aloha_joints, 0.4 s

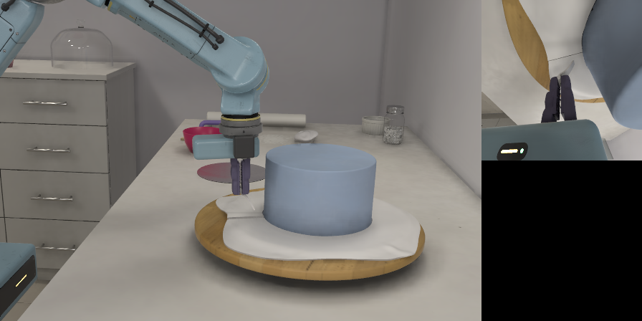R joints -15 31 -6 93 -14 65 70, 587 102 108, 3 0 -100, 98 19 3, 3. Torso joints 353. Base. Camera 635 -811 403, -5 96 -26, 100 6 2
[-0.265, 0.533, -0.104, 1.618, -0.249, 1.128, 1.216, 0.04, 0.353, 0.000, 0.000, 0.000]

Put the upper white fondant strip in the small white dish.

[-0.317, 0.445, -0.175, 1.584, -0.286, 1.283, 1.374, 0.00, 0.353, 0.000, 0.000, 0.000]
